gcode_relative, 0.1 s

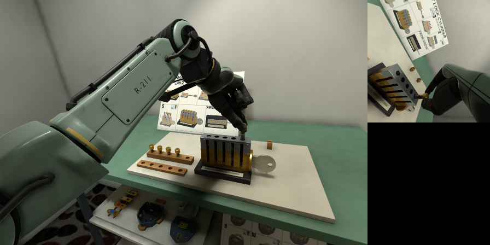R 538 29 177, 27 -45 -85, 91 42 7, 5, tips 19 37 149, 22 68 151, 8 54 76, -13 52 67. Camera 155 -201 358, 58 73 -36, 75 -65 -10

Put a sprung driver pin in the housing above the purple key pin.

G91 G1 X0.0 Y0.0 Z-2.8 A0.0 B0.0 C0.0 S0.0
M100 (thumb) 1.9 0.3 0.2
